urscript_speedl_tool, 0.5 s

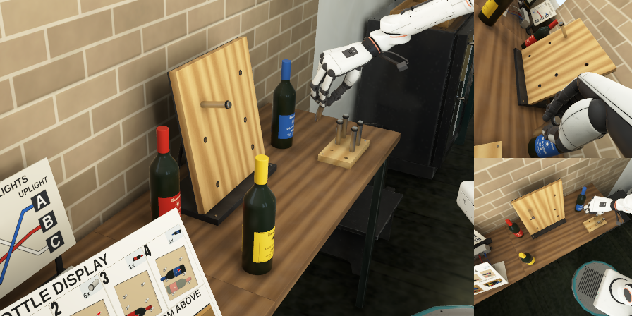R 284 686 1687, -31 93 19, -88 -21 -41, 6, tips 22 50 176, 33 75 177, 9 79 178, -14 59 80, -31 59 73. Base. Camera 897, 1 47 88, 100 -2 0

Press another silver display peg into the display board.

speedl(in_tool([0.019, 0.170, -0.098, -0.38, -0.77, -0.57]), a=5)
rq_move(255)
set_thumb([0.000, 0.000, 0.000])
set_index([0.000, 0.000, 0.000])
set_middle([0.000, 0.000, 0.000])
set_ring([0.000, 0.000, 0.000])
set_little([0.000, 0.000, 0.000])
set_base([0.000, 0.000, 0.000])
